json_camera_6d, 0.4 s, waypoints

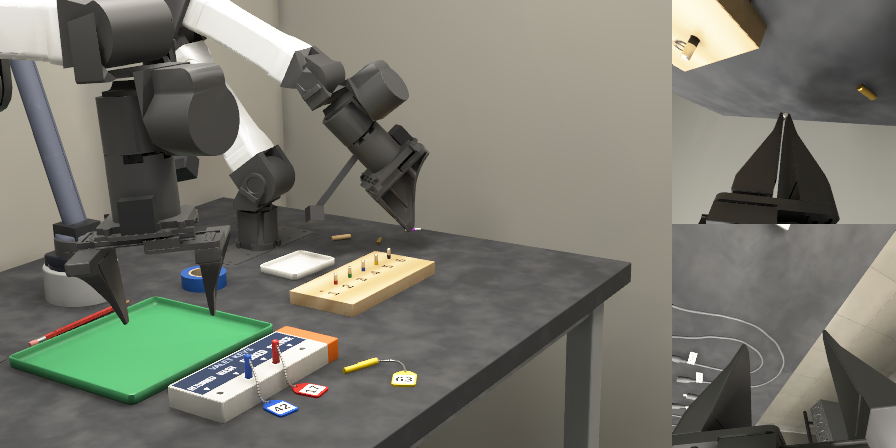R -149 73 996, 10 98 19, 99 -10 -1, 75. L 102 -1 1639, 68 68 27, -23 -16 96, 4. Camera 495, -3 -96 -27
{"right": {"position": [-0.149, 0.073, 0.996], "rotation": [-0.013, -0.189, 0.982, 0.995, -0.102, -0.006], "gripper": 0.075}, "left": {"position": [0.102, -0.001, 1.639], "rotation": [-0.694, 0.719, -0.047, -0.229, -0.158, 0.961], "gripper": 0.004}}

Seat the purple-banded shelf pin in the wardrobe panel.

{"right": {"position": [-0.149, 0.074, 0.996], "rotation": [-0.014, -0.190, 0.982, 0.995, -0.101, -0.005], "gripper": 0.075}, "left": {"position": [0.101, -0.002, 1.637], "rotation": [-0.735, 0.658, 0.166, -0.047, -0.293, 0.955], "gripper": 0.000}}
